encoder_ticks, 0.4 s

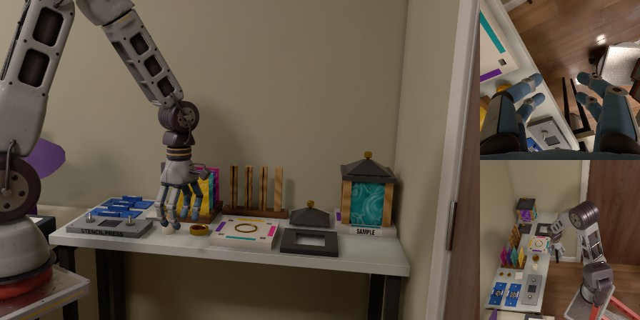R joints 20 14 132 -1 33 157, 640 -129 102, 0 -1 -100, -100 -6 0, 53, tips 18 -34 147, 18 34 147, -18 34 147, -18 -35 147. Torso joints 415. Base. Camera -138 -849 470, 80 56 -20, 57 -82 1
2270,2209,3555,2042,2427,3838,53,18,-34,147,18,34,147,-18,34,147,-18,-35,147,415,0,0,2048

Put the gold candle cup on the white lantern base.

2165,2340,3408,2052,2439,3799,53,18,-34,147,18,35,146,-18,35,146,-18,-35,146,415,0,0,2048
